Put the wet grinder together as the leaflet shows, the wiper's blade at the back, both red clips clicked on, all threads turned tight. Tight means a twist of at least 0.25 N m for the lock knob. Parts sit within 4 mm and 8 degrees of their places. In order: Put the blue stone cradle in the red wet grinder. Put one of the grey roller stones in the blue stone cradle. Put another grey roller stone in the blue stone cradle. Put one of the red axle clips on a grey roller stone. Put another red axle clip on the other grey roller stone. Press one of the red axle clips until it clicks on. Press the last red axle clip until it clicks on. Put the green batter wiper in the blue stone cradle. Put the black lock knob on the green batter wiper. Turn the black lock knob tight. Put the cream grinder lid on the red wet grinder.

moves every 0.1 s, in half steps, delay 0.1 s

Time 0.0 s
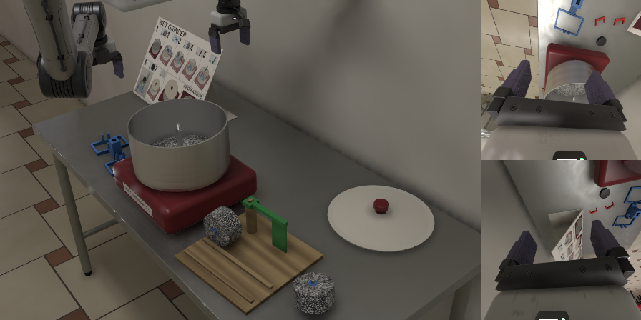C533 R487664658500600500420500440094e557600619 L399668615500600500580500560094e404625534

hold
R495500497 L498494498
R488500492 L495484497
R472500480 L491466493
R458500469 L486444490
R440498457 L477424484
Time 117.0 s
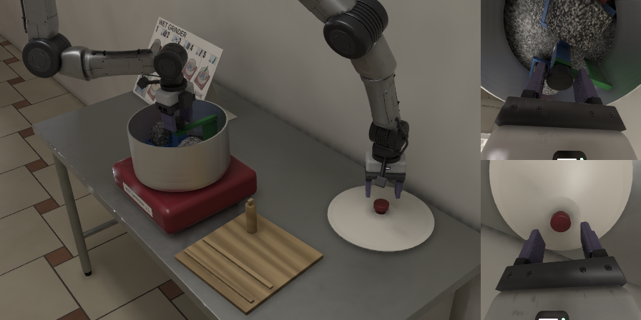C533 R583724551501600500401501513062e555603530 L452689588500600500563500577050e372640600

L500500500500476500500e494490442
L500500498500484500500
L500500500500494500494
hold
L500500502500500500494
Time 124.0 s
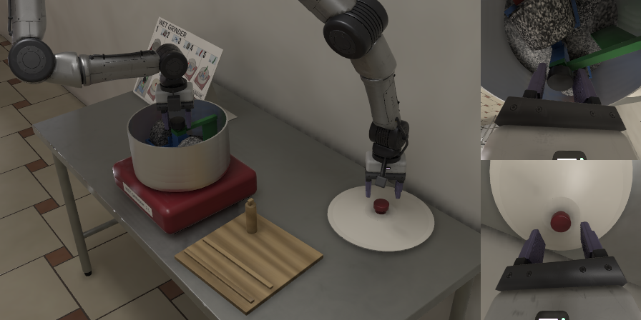C533 R583724550501600500401501513062e555603531 L452689587500600500599500515047e376629562

L500500500500392500494e503498493
L502500498502408500500e500500500
L502500500502430500500e499502504
L500500502500460500500
L500500500500486500494
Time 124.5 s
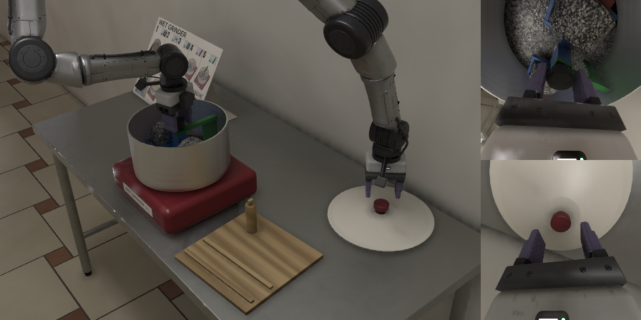C533 R583724550501600500401501513062e555603531 L452689587500600500557500582047e376628561

L500500500500498500500
L502500502500502500494
hold
hold
hold
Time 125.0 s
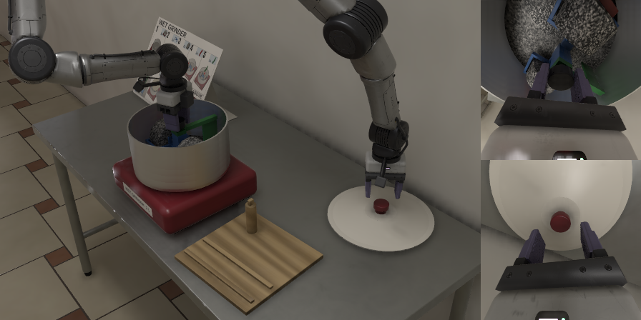C533 R583724550500600500401501513062e555603531 L452689587500600500547500588039e377628561

L502500502500534500500e487516529
L502500502500570500500
L502500502500596500500e476536575
L502500502500606500500
L502500502500612500500
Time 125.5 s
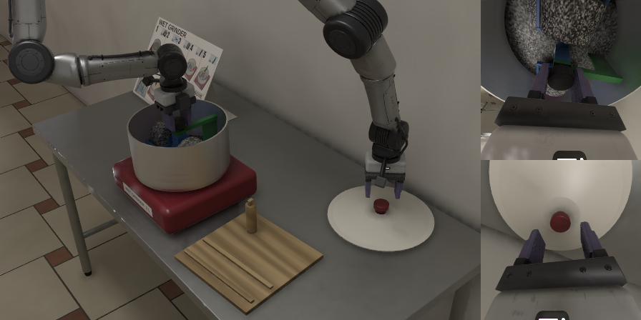C533 R583724550501600500401501513062e555603531 L452689587500600500584500554039e373632570

L502500502500614500500e490530595
L502498502500616500500
L502498502500616500500
L502498502500616500500e510516596
L502498502500614500500
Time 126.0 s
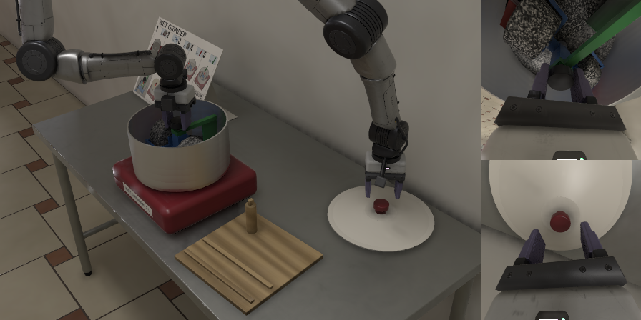C533 R583724550500600500401501513062e555603531 L452689587500600500591500458039e371639592

L502498502500614500500
L502498502500614500500e526502593
L502498502500616500500
L502498502500616500500
L502498502500616500500
